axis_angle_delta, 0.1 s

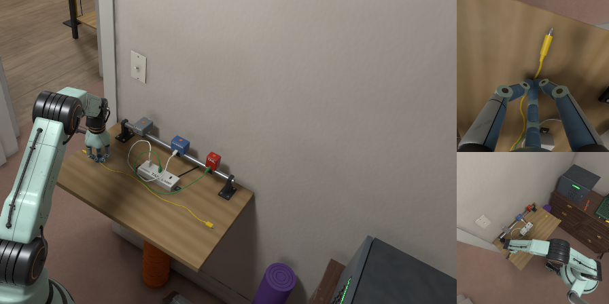R 505 249 16, -1 0 -100, 96 -26 -1, 0, tips 0 -6 148, 6 4 148, -6 4 148. Base. Camera -295 -591 1150, 69 27 -67, 49 -85 16

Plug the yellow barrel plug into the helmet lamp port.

position: 0.0 1.0 -0.1; thumb: 0.0 0.7 -0.3; index: -0.9 -0.6 -0.5; middle: 0.8 -0.5 -0.5
